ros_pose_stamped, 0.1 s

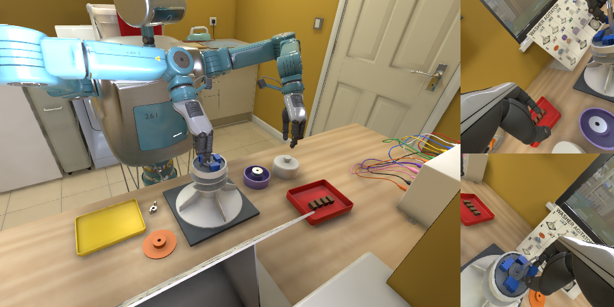R 502 -34 995, 0 -1 -100, 99 -11 0, 9, tips 16 30 124, 16 64 125, 7 45 63. L 549 247 975, 1 0 -100, -93 37 -1, 18, tips 15 -24 124, 15 -70 126, 6 -43 74. Base. Camera 932 -271 1328, -66 51 -56, 58 81 4
right_pose: {position: {x: 0.5019, y: -0.0343, z: 0.9948}, orientation: {x: 0.746, y: 0.666, z: -0.001, w: 0.003}}
right_gripper: {position: 0.0092}
right_thumb: {thumb_x: 0.0158, thumb_y: 0.0299, thumb_z: 0.1241}
right_index: {index_x: 0.0164, index_y: 0.0636, index_z: 0.1251}
right_middle: {middle_x: 0.0069, middle_y: 0.0445, middle_z: 0.0628}
left_pose: {position: {x: 0.5494, y: 0.2473, z: 0.9752}, orientation: {x: -0.563, y: 0.827, z: -0.003, w: 0.002}}
left_gripper: {position: 0.0177}
left_thumb: {thumb_x: 0.0151, thumb_y: -0.0238, thumb_z: 0.1245}
left_index: {index_x: 0.0150, index_y: -0.0699, index_z: 0.1258}
left_middle: {middle_x: 0.0063, middle_y: -0.0432, middle_z: 0.0738}
base: {forward: 0.0000, left: 0.0000, turn_left: 0.000}

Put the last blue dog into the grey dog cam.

right_pose: {position: {x: 0.5015, y: -0.0343, z: 0.9950}, orientation: {x: 0.746, y: 0.666, z: 0.000, w: 0.003}}
right_gripper: {position: 0.0000}
right_thumb: {thumb_x: 0.0176, thumb_y: 0.0447, thumb_z: 0.1200}
right_index: {index_x: 0.0181, index_y: 0.0496, index_z: 0.1204}
right_middle: {middle_x: 0.0069, middle_y: 0.0446, middle_z: 0.0627}
left_pose: {position: {x: 0.5172, y: 0.2324, z: 0.9982}, orientation: {x: -0.548, y: 0.836, z: -0.002, w: -0.002}}
left_gripper: {position: 0.0176}
left_thumb: {thumb_x: 0.0153, thumb_y: -0.0232, thumb_z: 0.1245}
left_index: {index_x: 0.0149, index_y: -0.0696, index_z: 0.1257}
left_middle: {middle_x: 0.0062, middle_y: -0.0433, middle_z: 0.0737}
